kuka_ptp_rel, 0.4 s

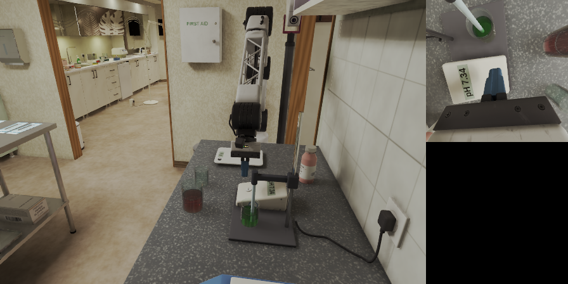R joints 2 6 31 88 4 31 -7, 919 -32 123, 43 2 -90, 3 -100 0, 0. Camera 1686 -12 553, -91 -15 -39, -16 99 -1

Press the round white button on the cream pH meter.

PTP_REL {A1 -0.35, A2 0.58, A3 1.61, A4 1.08, A5 -1.52, A6 -3.67, A7 3.78}
